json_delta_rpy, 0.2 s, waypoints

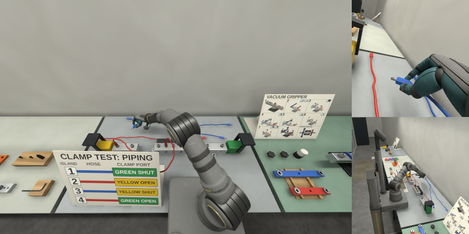R 486 421 87, -13 52 -84, 61 71 34, 3, tips 14 28 104, 14 50 105, 5 38 52. Base. Camera 18 159 700, 66 0 -75, -1 -100 0

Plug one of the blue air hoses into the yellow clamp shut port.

{"arm": {"position": {"x": -12.8, "y": -1.4, "z": 8.4}, "rotation": {"roll": -1.6, "pitch": -7.4, "yaw": 10.1}, "grip": 0.01, "thumb": {"thumb_x": 0.2, "thumb_y": 11.9, "thumb_z": -4.0}, "index": {"index_x": 1.5, "index_y": -11.3, "index_z": -4.0}, "middle": {"middle_x": 0.0, "middle_y": -0.5, "middle_z": 0.3}}, "base": {"forward": -0.1, "left": 0.1, "turn_left": 0.0}}
